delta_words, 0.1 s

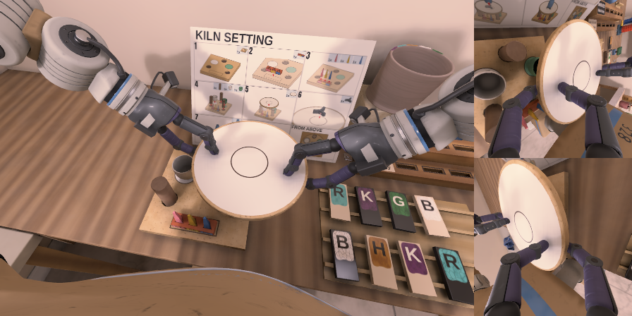R 107 315 177, -66 75 5, 72 65 -25, 17, tips 0 -15 145, 0 18 147. L -59 317 233, 65 76 -9, 72 -65 -26, 18, tips 0 16 145, 0 -19 146. Base. Camera 478, 0 83 56, 100 0 0

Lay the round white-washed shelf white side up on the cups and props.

R right 2 tipnear 1 tipright 1 close 15t500515494i500467481 L right 0 tipleft 2 close 15t500484494i500532483 B497537502
